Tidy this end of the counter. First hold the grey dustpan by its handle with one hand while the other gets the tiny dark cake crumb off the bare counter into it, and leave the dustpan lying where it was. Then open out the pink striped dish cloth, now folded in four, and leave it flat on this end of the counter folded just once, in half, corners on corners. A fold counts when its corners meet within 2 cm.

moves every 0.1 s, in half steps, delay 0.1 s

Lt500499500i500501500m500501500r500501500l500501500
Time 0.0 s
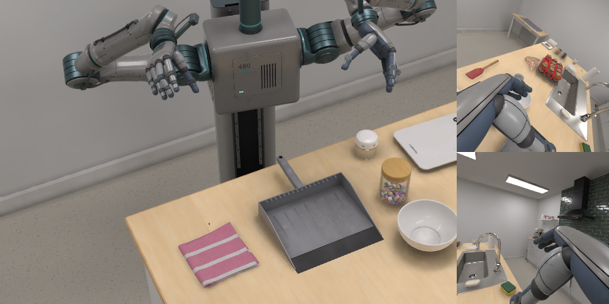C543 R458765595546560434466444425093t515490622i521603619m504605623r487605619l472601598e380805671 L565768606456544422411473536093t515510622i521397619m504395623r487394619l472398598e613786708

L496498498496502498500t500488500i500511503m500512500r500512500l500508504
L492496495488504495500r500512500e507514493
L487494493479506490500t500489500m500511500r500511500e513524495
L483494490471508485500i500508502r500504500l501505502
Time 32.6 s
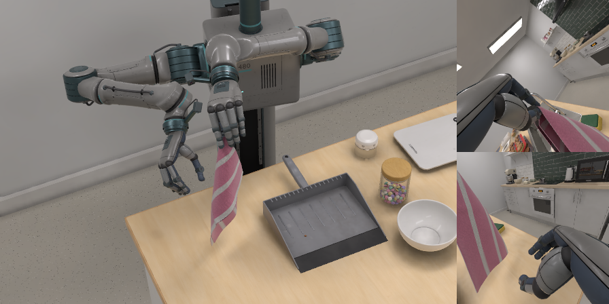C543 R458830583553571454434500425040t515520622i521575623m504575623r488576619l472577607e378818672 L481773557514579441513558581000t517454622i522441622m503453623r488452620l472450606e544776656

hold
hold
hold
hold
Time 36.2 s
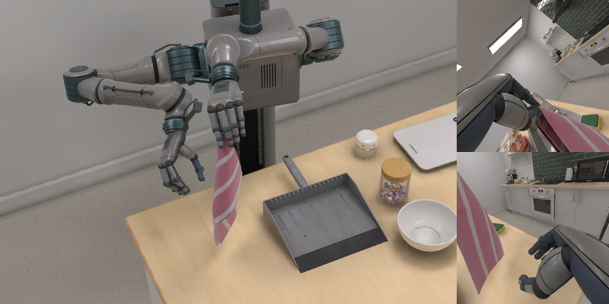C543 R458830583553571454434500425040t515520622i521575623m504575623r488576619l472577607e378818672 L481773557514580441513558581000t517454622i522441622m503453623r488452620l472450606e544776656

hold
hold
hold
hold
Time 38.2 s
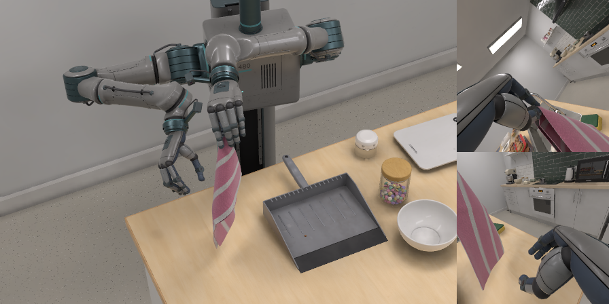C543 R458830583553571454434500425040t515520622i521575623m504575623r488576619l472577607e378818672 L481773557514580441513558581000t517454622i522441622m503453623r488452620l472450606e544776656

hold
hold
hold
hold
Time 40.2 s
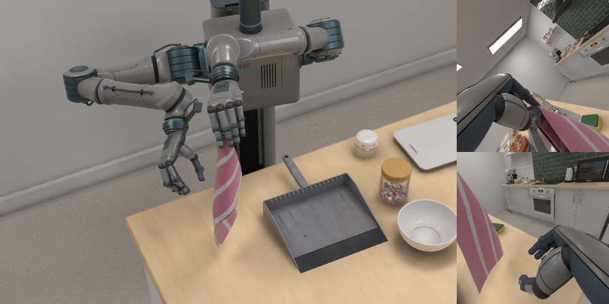C543 R458830583553571454434500425040t515520622i521575623m504575623r488576619l472577607e378818672 L481773557514580441513558581000t517454622i522441622m503453623r488452620l472450606e544776656

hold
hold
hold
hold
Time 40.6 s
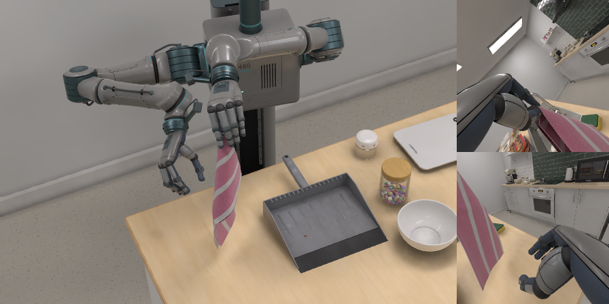C543 R458830583553571454434500425040t515520622i521575623m504575623r488576619l472577607e378818672 L481773557514580441513558581000t517454622i522441622m503453623r488452620l472450606e544776656

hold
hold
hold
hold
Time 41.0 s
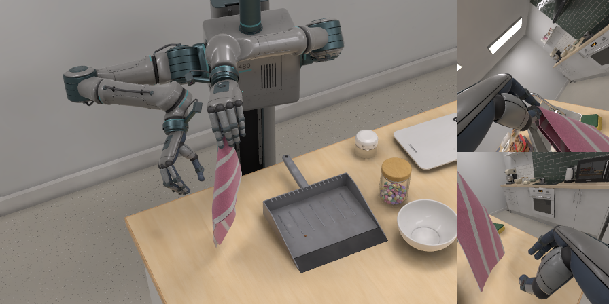C543 R458830583553571454434500425040t515520622i521575623m504575623r488576619l472577607e378818672 L481773557514580441513558581000t517454622i522441622m503453623r488452620l472450606e544776656

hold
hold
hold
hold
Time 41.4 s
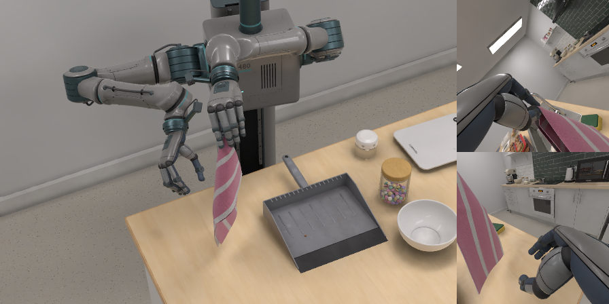C543 R458830583553571454434500425040t515520622i521575623m504575623r488576619l472577607e378818672 L481773557514580441513558581000t517454622i522441622m503453623r488452620l472450606e544776656

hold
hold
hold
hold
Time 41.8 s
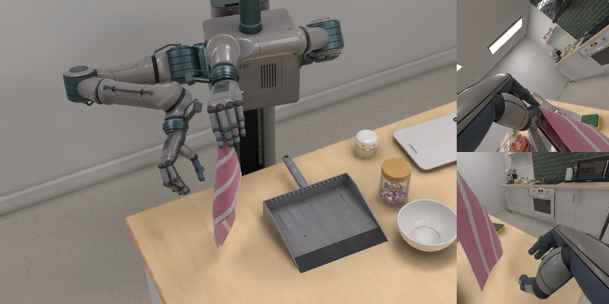C543 R458830583553571454434500425040t515520622i521575623m504575623r488576619l472577607e378818672 L481773557514580441513558581000t517454622i522441622m503453623r488452620l472450606e544776656

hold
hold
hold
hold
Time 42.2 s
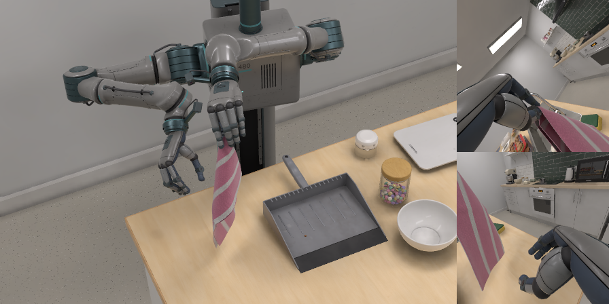C543 R458830583553571454434500425040t515520622i521575623m504575623r488576619l472577607e378818672 L481773557514580441513558581000t517454622i522441622m503453623r488452620l472450606e544776656

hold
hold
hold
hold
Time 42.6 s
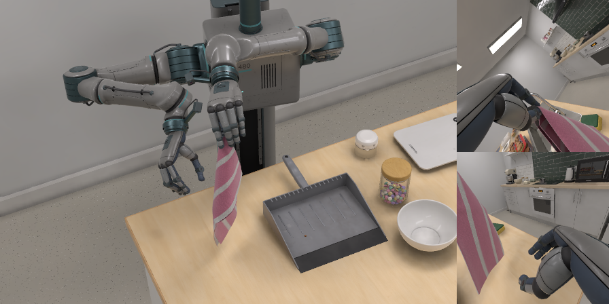C543 R458830583553571454434500425040t515520622i521575623m504575623r488576619l472577607e378818672 L481773557514580441513558581000t517454622i522441622m503453623r488452620l472450606e544776656

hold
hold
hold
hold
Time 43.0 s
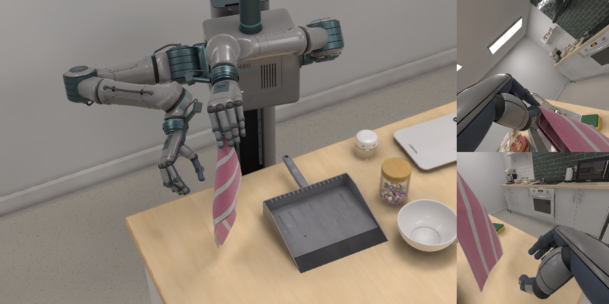C543 R458830583553571454434500425040t515520622i521575623m504575623r488576619l472577607e378818672 L481773557514580441513558581000t517454622i522441622m503453623r488452620l472450606e544776656

R508500503500506500500
R518500506500514500500
R525500506500522500500
R527502507500524500500
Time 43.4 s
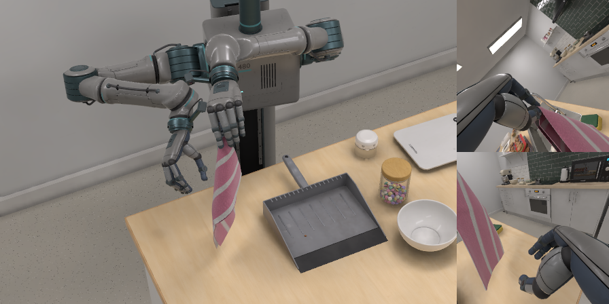C543 R461830584549570449428500431040t515520622i521575623m504575623r488576619l472577607e380813666 L481773557514579441513558581000t517454622i522441622m503453623r488452620l472450606e544776656

R527502507500524502500
R527500509500524502500
R529500509500526500500
R529500507500526500500
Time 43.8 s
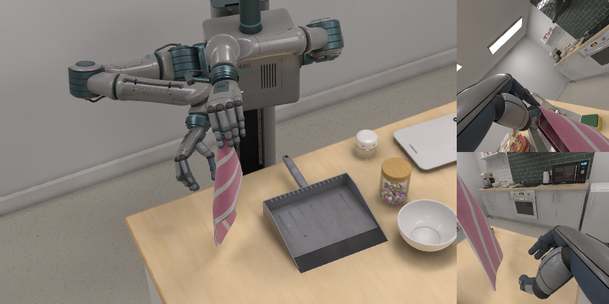C543 R467830586539570440416500446040t515520622i521575623m504575623r488576619l472577607e388801656 L481773557514579441513558581000t517454622i522441622m503453623r488452620l472450606e544776656

R529500507500524500500
R527500507500524500500
R527500507500524500500
R529500507500524500500
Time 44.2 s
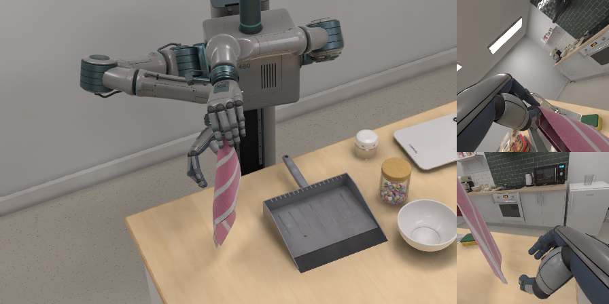C543 R472831587527570434407500462040t515520622i521575623m504575623r488576619l472577607e400790647 L481773557514580441513558581000t517454622i522441622m503453623r488452620l472450606e544776656

R529500507500524500500
R529500507502524502500
R528502505502524502500
R526502501500520500500
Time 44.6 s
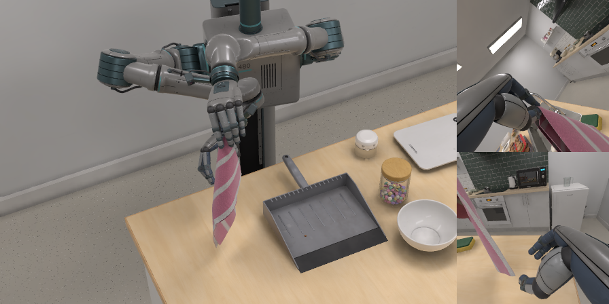C543 R479831588514571431402500480040t515520622i521575623m504575623r488576619l472577607e415782641 L481773557514580441513558581000t517454622i522441622m503453623r488452620l472450606e544776656

R517506488500514500500
R510508475500508500500
R503510464
R502510458 L500500500
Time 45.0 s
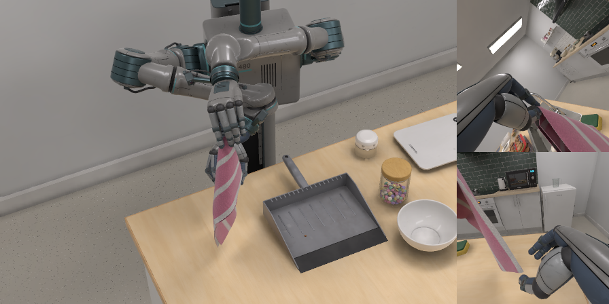C543 R481832583509571430401500487040t515520622i521575623m504575623r488576619l472577607e421782637 L481773557514580441513558581000t517454622i522441622m503453623r488452620l472450606e544776656

R502512460e504522484
R501510466
R500504478
hold
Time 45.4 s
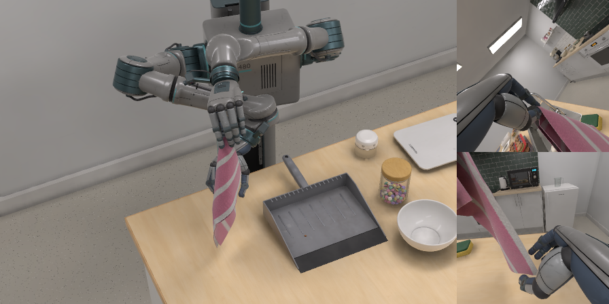C543 R482834576509571430401500487040t515520622i521575623m504575623r488576619l472577607e422785635 L481773557514580441513558581000t517454622i522441622m503453623r488452620l472450606e544776656

hold
R500500502
hold
hold
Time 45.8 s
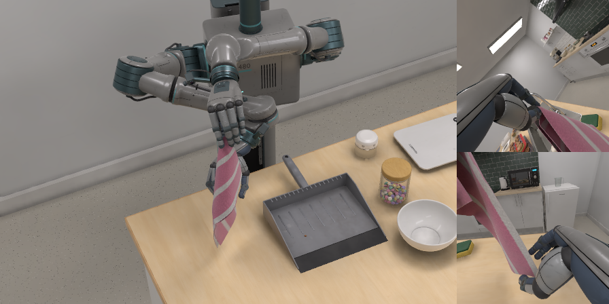C543 R482834576509571430401500487040t515520622i521575623m504575623r488576619l472577607e422785635 L481773557514579441513558581000t517454622i522441622m503453623r488452620l472450606e544776656

Rt500505500i500496500m500495500r500495500l500494500
hold
Rt500505500i500496500m500495500r500495500l500494500
Rt500504500i500496500m500495500r500495500l500492500
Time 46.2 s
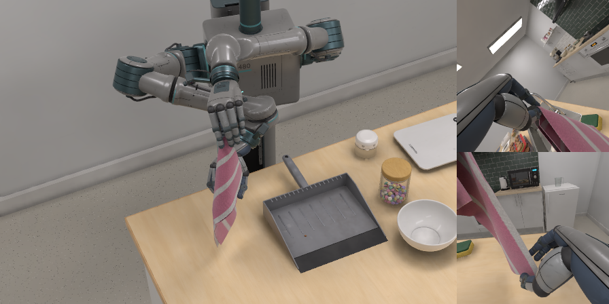C543 R482834576509571430401500487031t515524622i521571623m504570623r488571619l472571607e422785635 L481773557514579441513558581000t517454622i522441622m503453623r488452620l472450606e544776656

Rt500504500i500496500m500495500r500495500
Rt500504500i500496500m500495500r500495500l500494500
Rt500504500i500496500m500495500r500495500l500496500
Rt500504500i500496500m500495500r500495500l500496500
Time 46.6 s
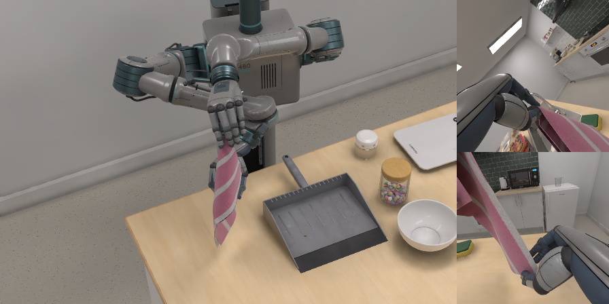C543 R482834576509571430401500487021t515529622i521566623m504564623r488564619l472563608e422785635 L481773557514580441513558581000t517454622i522441622m503453623r488452620l472450606e544776656

Rt500504500i500496500m500495500r500495500
Rt500505500i500495499m500495500r500495500l500497500
Rt500505500i500495499m500495500r500495500l500497500
Rt499505500m500495500r500495500
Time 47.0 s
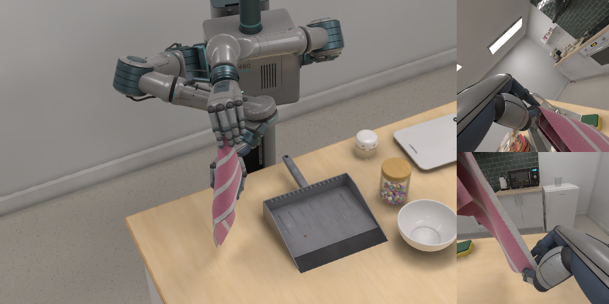C543 R482834576509571430401500487010t516534622i521560622m504558623r488558619l472559608e422785635 L481773557514580441513558581000t517454622i522441622m503453623r488452620l472450606e544776656

Rt499504500i500499500m500495500r500495500l501497500
Rt500505500m500495500r500495500l501497500
Rt500505500m500495500r500495500l500497500
Rt500505500i500496499m500495500r500495500l500496499
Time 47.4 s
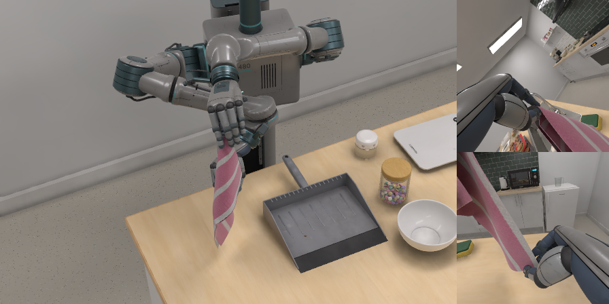C543 R482834576509571430401500487001t515539622i521559622m504552623r488552620l473556607e422785635 L481773557514580441513558581000t517454622i522441622m503453623r488452620l472450606e544776656

Rt500505500m500495500r500496500l500495499
Rt500507499i500496499l500496499
Rt500508499l500497499
Rt500503498i500498499m500496498
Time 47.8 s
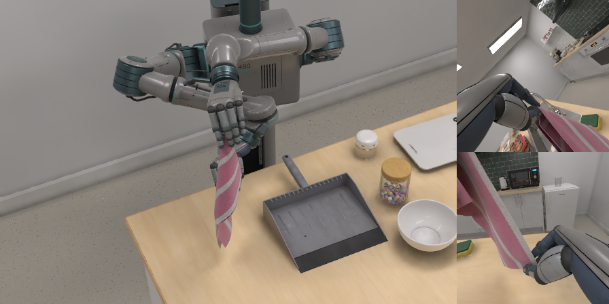C543 R482834576509571430401500487000t515540624i521556621m504551625r488548620l472550606e422785635 L481773557514580441513558581000t517454622i522441622m503453623r488452620l472450606e544776656

Rt500503498i500497499
Ri500498500
Ri500505501
Rt500505499i500507502r500501500l500501501
